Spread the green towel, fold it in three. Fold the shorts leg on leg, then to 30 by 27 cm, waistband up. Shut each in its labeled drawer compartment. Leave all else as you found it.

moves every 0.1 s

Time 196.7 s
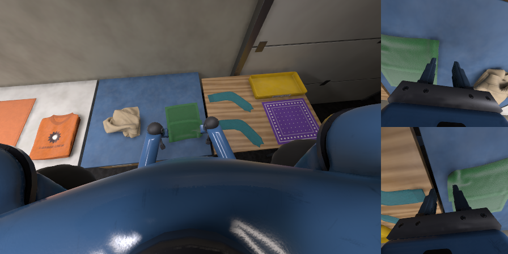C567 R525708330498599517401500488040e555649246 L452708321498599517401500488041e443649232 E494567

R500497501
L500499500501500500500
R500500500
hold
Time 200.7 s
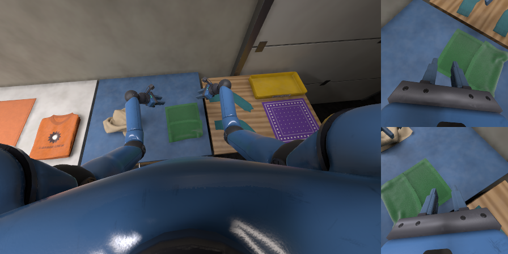C567 R511690394438574527531492595034e550638298 L448690381554574540553507415035e435641280 E494567

R500501504496506505500 L500500503497493494500
R500500502498504502500 L500500501499496496500
hold
R500499499500500500500
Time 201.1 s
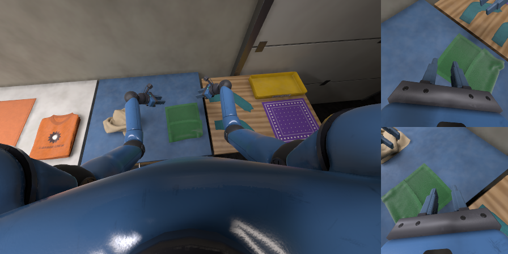C567 R511690395435571528540500592034e550638299 L448690383557570542560500420035e434641281 E494567

hold
R500500500 L500500500
R500505500e500504500 L500504500e500504501
R500511500e500512500 L500511500e500511501
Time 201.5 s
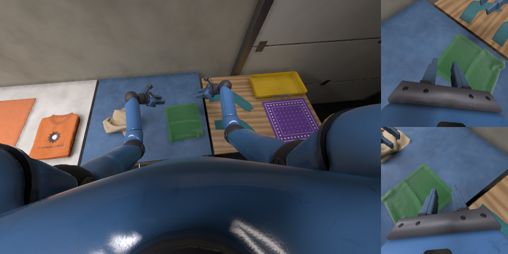C567 R511690395435571528540500592034e550638300 L448691383557570542560500420035e434640281 E494567

R500518500e500518500 L500518500e500518500
R500524500e500520500 L500523500e500520501
R500525500e500520501 L500525500e500520501
R500521500e500520500 L500521500e500520501
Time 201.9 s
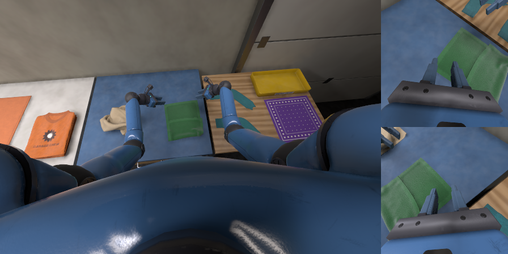C567 R511692395435571528540500592034e551638300 L448692383557571542560500420035e434640281 E494567

R500519500e500520500 L500519500e500520500
R500519499e500520500 L500519499e500520500
R500518499e500520500 L500519499e500520500
R500518499e500520500 L500519500e500520500
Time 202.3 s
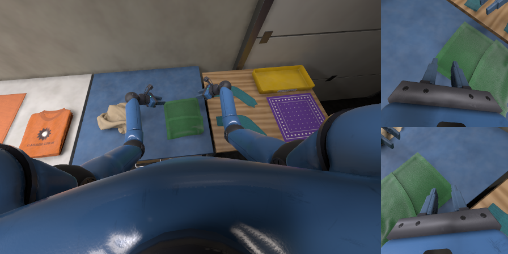C567 R511692395435571528540500592034e551638300 L448692383557571542560500420035e434640281 E494567

R500517500e500520500 L500517500e500520500
R500512500e500519499 L500511500e500519500
hold
hold
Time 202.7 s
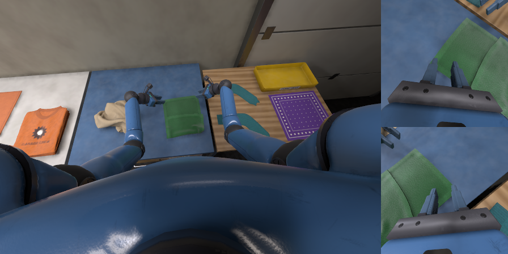C567 R511689395435571528540500592034e551638299 L448690383557570543560500420035e435641280 E494567

L500500499
hold
hold
R499504501 L501503502
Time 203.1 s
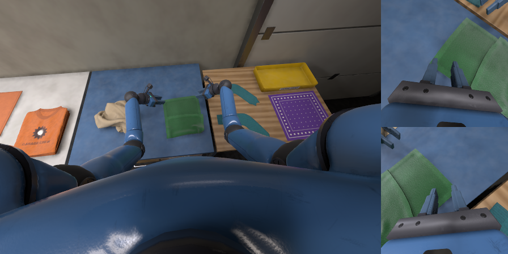C567 R511690395435571528540499592034e551638299 L448691383557570543560500420035e434641281 E494567

R497508502 L502507503
R495511504 L503511505
R494514505 L504513506
R494515505 L504514506
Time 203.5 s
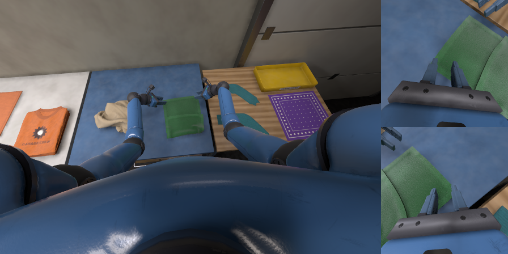C567 R509696397435571528540500592034e550636302 L450696385557570542560500420035e434639283 E494567

R494515504 L503514506500500501500
R494514505 L503514507
R494515504 L504514507
R496512504 L503512504
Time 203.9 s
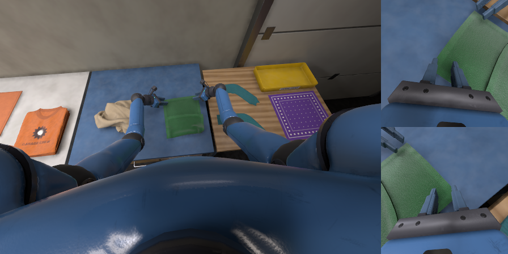C567 R506702399435571528540500592034e548633307 L451702388556571542560500420035e434637288 E494567

R497508502 L502508503
R498503501
hold
hold
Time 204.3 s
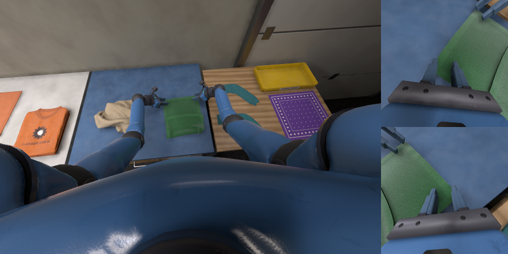C567 R505704400435571528540500592034e548631309 L452704389556571542560500420035e434636290 E494567

L500500500
hold
hold
hold
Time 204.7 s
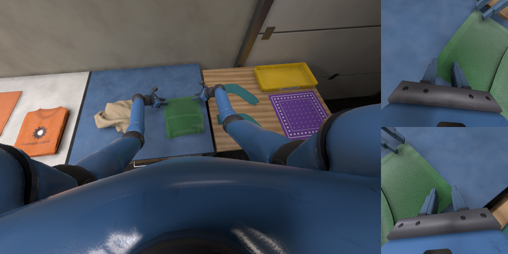C567 R505704400435571528540500592034e548631309 L452704389556571542560500420035e434635290 E494567

R500501500 L501500500
R499501500
R498501501
L500501501
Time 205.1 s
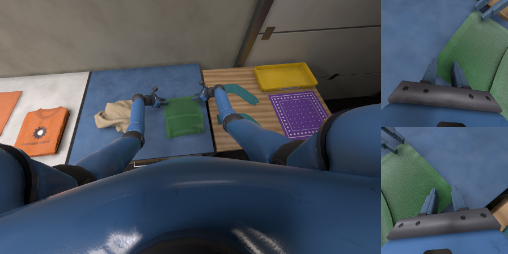C567 R505704400435571528540499592034e548631310 L452704389556571542560500420035e434635290 E494567

R499501501
R499502500 L501501500
R498502500
R498502500500500500494 L501501500500500500493
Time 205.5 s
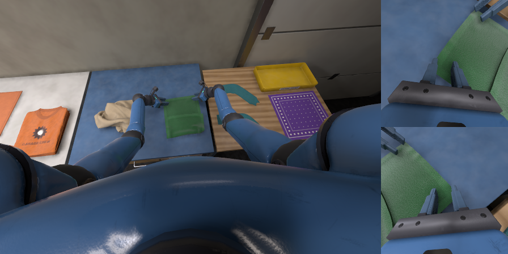C567 R505705400435571528540499592034e547630311 L452704389556571542560500420035e434635291 E494567

R499502499 L501501499
R499502497499500500490 L502501499499501500490
R498502497 L503502498
R498503497500500500490 L502501498500500500493
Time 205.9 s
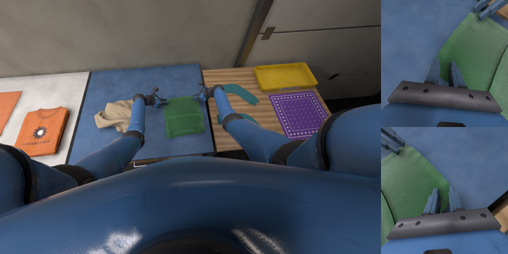C567 R504705400435571528540500592024e547630311 L453704389557571542559500419025e435635291 E494567

R498503496 L502501498
R498503496500499500493 L502502498500500500496
R498503496 L502502498
R498503497499500500493 L502502498500500500493
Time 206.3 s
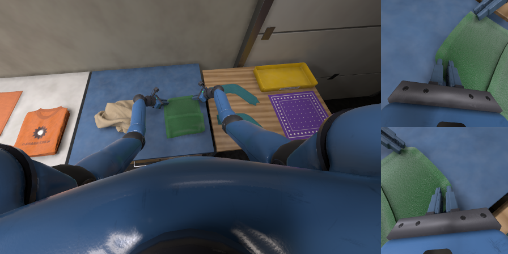C567 R503705399435570528539499592007e547632309 L454704388557571542559500420008e435636290 E494567

R497503496499500500493 L503502497500500500493
R498504495 L503503497
R498504496 L502503498499500500500
hold
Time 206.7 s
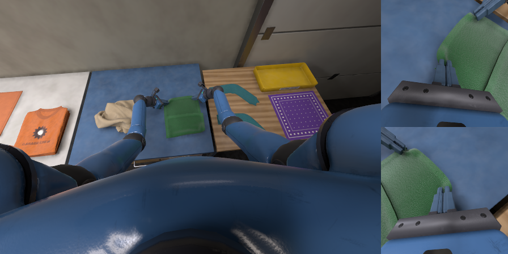C567 R503705398434570529540499592005e547632308 L454704387557571542560500420006e435637289 E494567

R499504498499500499500
hold
hold
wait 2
R500499497502497500500 L501498498502503501500
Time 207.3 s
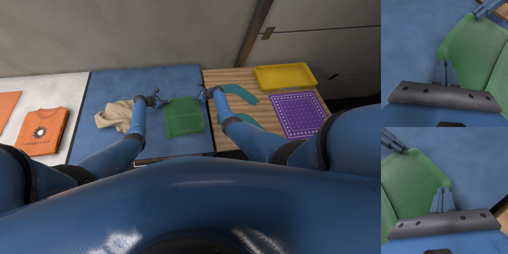C567 R503705398435570529540499592005e547633308 L454704387557571542560500420006e435637289 E494567

R501494495505493500500 L502493496505506501500
R502487493508490500500 L502487494509509502500
R503482491511488500500 L501482491511512502500
R504481489512487500500 L500480489512513502500
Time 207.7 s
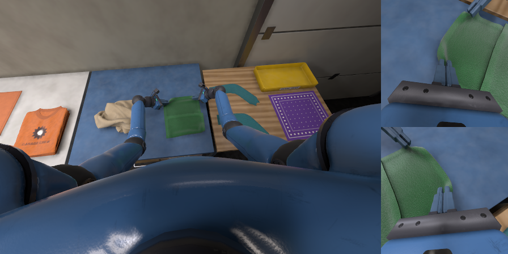C567 R503701395432568527529490595004e549636302 L455701384559568543550510414006e436639283 E494567

R503481489512486500500 L501481488512514503500
R503483489512486500500 L502484489512514503500
R503486489512487500500 L501486489512513502500
R503488487512487499500 L501487488511513503500
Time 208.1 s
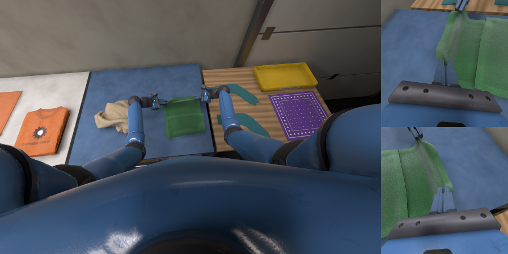C567 R505692390426562525506470595004e550639297 L456692379566562542529530409006e436642278 E494567

R504487486512487498500 L502488485511513504500
R504487485512487498500 L502488484512513504500
R504488483512487499500 L501488483511513504500
R504489483512487499500 L501488483511513504500
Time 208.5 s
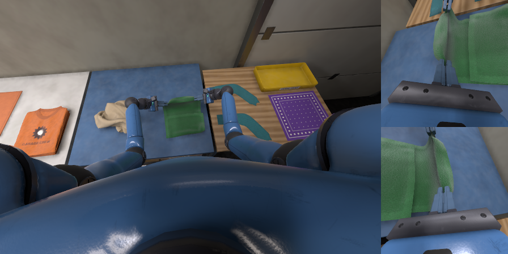C567 R507687383423560521487452587004e552642291 L457686372570560539508547412006e436644273 E494567

R504489483512487498500 L501489482512513504500
R504490483512487498500 L502490482512513504500
R504492482512487498500 L502492482511513505500
R504493482512487498500 L502493483511513505500
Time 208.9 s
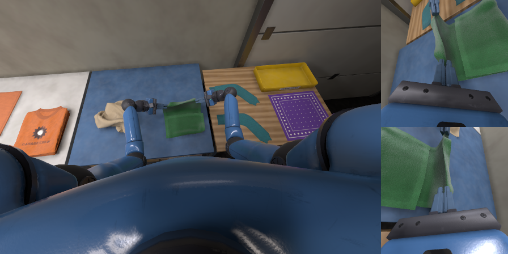C567 R509682375420558516469438572004e552644286 L457682364574558535487562423006e437646267 E494567

R504494482512487499500 L502494483511513504500
R503496484512487499500 L501496484511513504500
R503498485512487498500 L501498485512512504500
R503499486513487498500 L502500486512512504500
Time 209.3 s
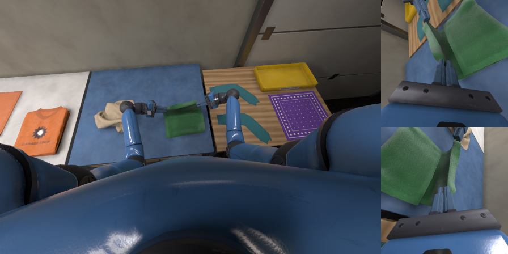C567 R510681368419558511455427551004e553645281 L458680357576557530469573440006e438647263 E494567

R503501487513488499500 L502501486512512504500
R503502487513488499500 L501502486512512504500
R503502486513488499500 L501502487513512504500
R503503487513488499500 L501502487513513504500
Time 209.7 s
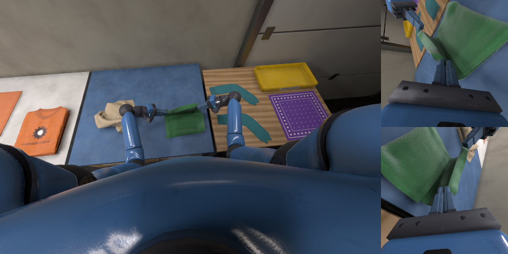C567 R511681362418557508447420526004e553647278 L459681351578557527455581462006e439648259 E494567

R502503488512489499500 L501503488511512503500
R501501493507493500500 L501502493507507502500
hold
hold
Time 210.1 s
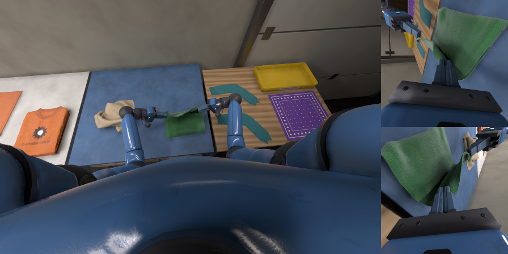C567 R512682359418556505444418510004e553647276 L459682348579557525448582477006e439648258 E494567

hold
R501502494506495499500 L500502495505505502500
R503504489512490499500 L501504489511510503500
R503505488513488499500 L501505487513512504500
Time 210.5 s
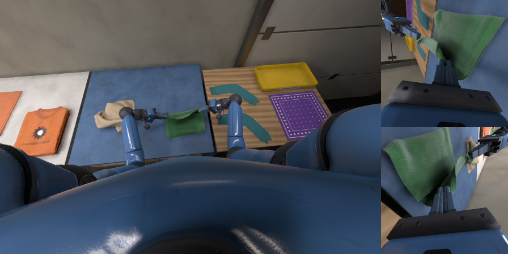C567 R513683356418557504443418499004e553647274 L460683345579557523445582487006e439648256 E494567

R502505488513488499500 L501505488513512504500
R502505489513488499500 L501505489513512504500
R503506490513488499500 L501506490512512504500
R503506490513488499500 L501506490512512504500
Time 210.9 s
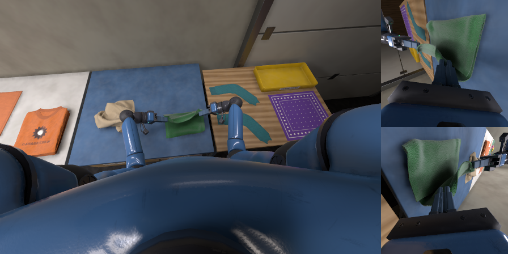C567 R514685352418557501444421475004e553648272 L460685341579557520440579511006e440649254 E494567

R502506490513488499500 L501506490512512504500
R502506492513488499500 L501506491513512504500
R502506492513488499500 L501505492513512503500
R502505492513488500500 L501505493513512503500
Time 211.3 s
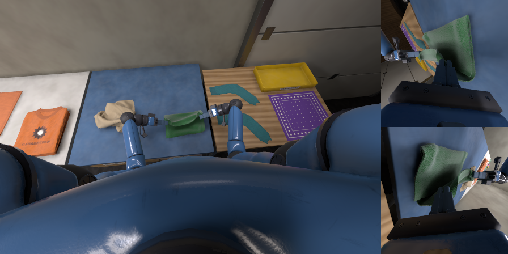C567 R515688347419559497452431447004e553648270 L460688337579559516441569541006e441649252 E494567

R502505493514488500500 L501506493513512503500
R502506493514488500500 L501506493513512502500
R502506493513488501500 L501506493513512502500
R502506494513488501500 L500506493513512502500
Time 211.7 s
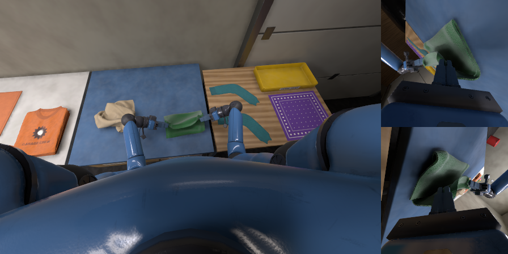C567 R516691344419559494465444425004e553648269 L461691334580559513448556564006e441649251 E494567

R502506494513488501500 L500506494513511503500
R502507494513488500500 L501507494513511503500
R502507494513489500500 L501507494513512502500
R501507494513488501500 L500507495513512502500
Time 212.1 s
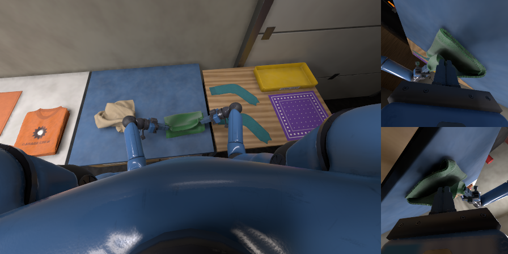C567 R516694342420559492478458412004e553648268 L461694331580559511458542580006e442649250 E494567

R501507495513488501500 L500507495513512503500
R502507496513488501500 L500508495513512503500
R502508496514488501500 L500508496513512502500
R502508496514488500500 L500508496513512502500
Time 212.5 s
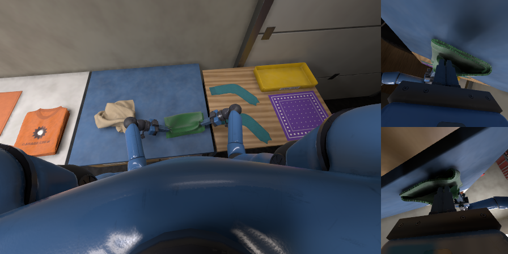C567 R517698340421560489499480402004e553648268 L461698329579560508475520595006e442649250 E494567

R501508496513489500500 L500508497513512502500
R501506498510491500500 L501506497510509502500
R501504499507493500500 L500504498507506502500
R500502499 L500502499504503501500
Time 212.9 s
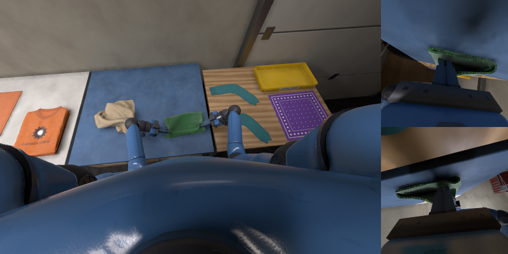C567 R518701339422562487513496401004e553648268 L461701328578562506489504599006e442649250 E494567

R500501499501499500500
hold
hold
L499500500
R501500501 L499501501
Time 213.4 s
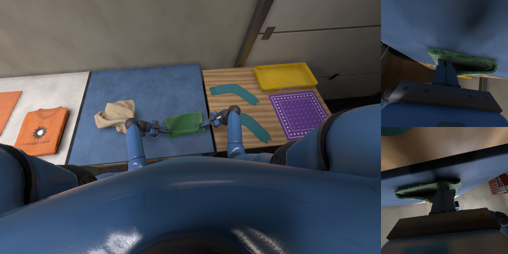C567 R518701338423562487514497401004e553648268 L461701328578562506489503599006e442649250 E494567

R502500501 L498501502
R502500501 L497501502500501500500
R501501501 L497501501
hold
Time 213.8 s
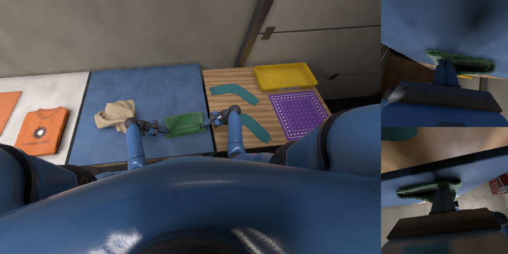C567 R518701339423562487514497401004e553648269 L460701328578562506490503599006e441649251 E494567

R501500500
hold
hold
hold
R500499500500500500521 L499500500500500500520
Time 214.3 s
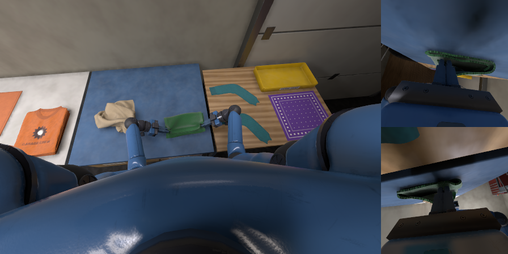C567 R519701339423562487514497401004e553648269 L460701328578562506490503599006e441649251 E494567

hold
hold
hold
hold
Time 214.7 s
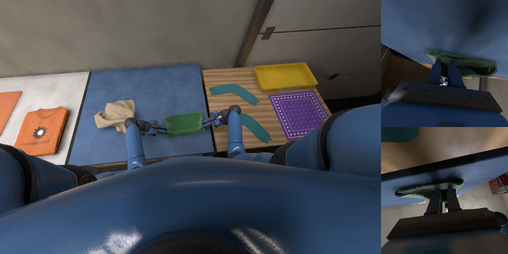C567 R519701339423562487514497401024e553648269 L460702328578562506490503599026e441649251 E494567

hold
R502500500 L499500500
R505500500 L495500499
R509500499 L491499497
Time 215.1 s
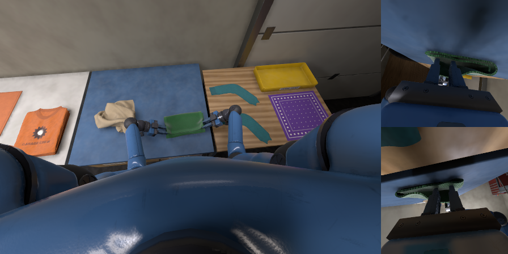C567 R520701339423562487514497401025e553648269 L459702328578562506490503599026e441649252 E494567

R513499499 L487499496500499500500
R515499499 L486499496
R515498499 L486498496
R513498500 L488497497
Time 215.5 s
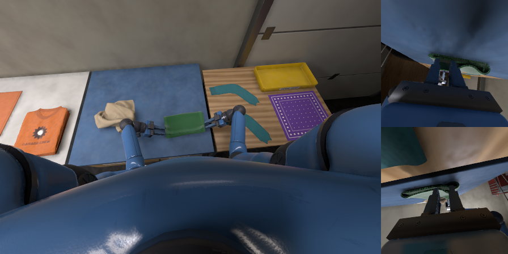C567 R525701339422562487514497401025e555648270 L454701327578562507489503599026e440649252 E494567

R511498501 L490497498
R509497501501500499500 L491497499500500501500
R508496501501500498500 L491496499501500502500
R508494501501501497500 L492493499501500503500
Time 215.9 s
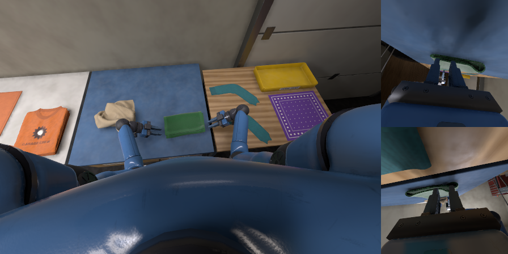C567 R530700339423563488514497401025e555648270 L449700326578562507489503599026e439649252 E494567

R508491501501501497500 L492491499500500504500
R507489500502500497500 L493489499500500504500
R506487501502500497500 L494488500501499503500
R505486501501501497500 L495486500501500503500
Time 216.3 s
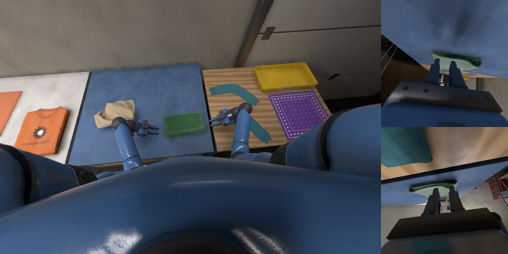C567 R534695340426567490513499401025e555648269 L445695326574567508488501599026e440649251 E494567

R505484501501501497500 L495484500500500504500
R504485501501501497500 L496485500500500503500
R502488501 L498488500500500502500
R500492500500500499500 L500492500
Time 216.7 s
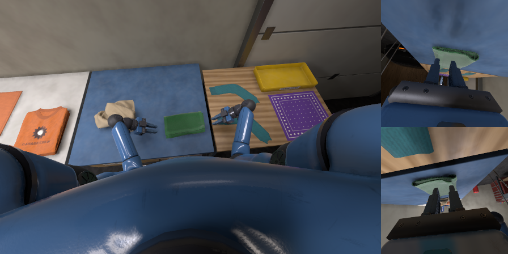C567 R535689340429570492511500401025e555648268 L444689326570570508488500599026e440649250 E494567

hold
hold
hold
R498499500499503499540 L501499501500497501540
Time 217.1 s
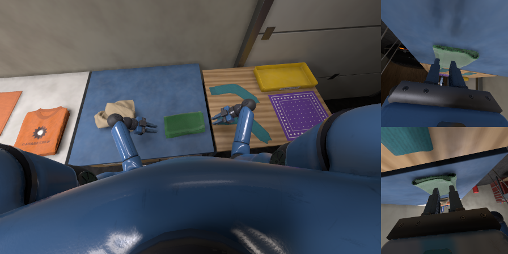C567 R535688340430570492511500401025e555648268 L444688326570571508488500599026e440649250 E494567

R496498501499507498540 L502498503498493502540
R494498501498511497540 L503498503497489503540
R493498501496514495540 L504498504496486504540
R492498501496515495540 L505498504495484504540
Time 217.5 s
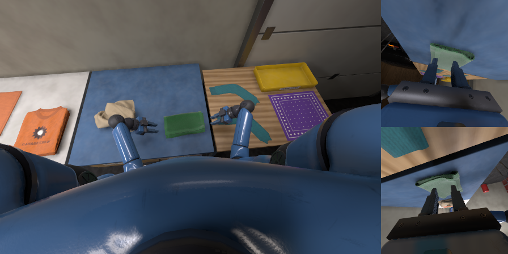C567 R533687341433574500495496400040e553649263 L445687327565574516472504596042e442649246 E494567

R491498501496516495540 L505498504495484504540
R492498502496516495540 L505498504495485504538
R492497502497515495500 L505497504496485504500
R492497501497515495500 L504497504496485504500
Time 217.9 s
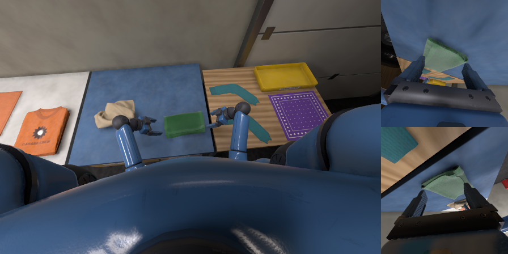C567 R529686341440580511471492405094e552649256 L447686329555580525450508586094e445649241 E494567

R493497501496515495500 L504498504495485504500
R493498500496515495500 L505498504495484504500
R492498501497515495500 L505497504496484504500
R492498501496515495500 L504497503496485504500
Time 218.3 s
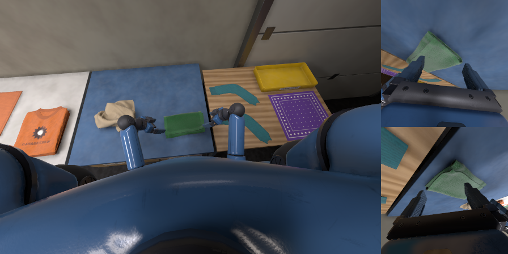C567 R526685342451585520449490415094e551649252 L449685331543585531430510570094e446649237 E494567

R493497501496516496500 L504497503495485504500
R493497501497516496500 L504498503495485504500
R493498500496515495500 L504498503495485504500
R493498500496515495500 L504497503495485504500
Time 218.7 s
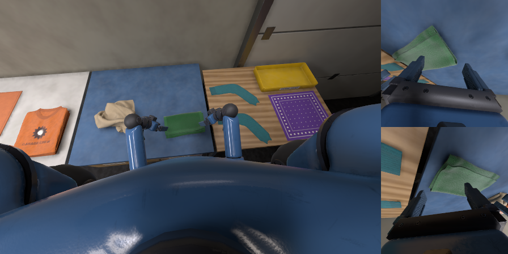C567 R522684342463589525429490430094e552649250 L451684332530590533415510551094e445649236 E494567

R493498500496515495500 L504497503496485504500
R493497500496515495500 L504498503496485504500
R493497500496515495500 L504497503495484504500
R492497500496515495500 L504497502495484504500
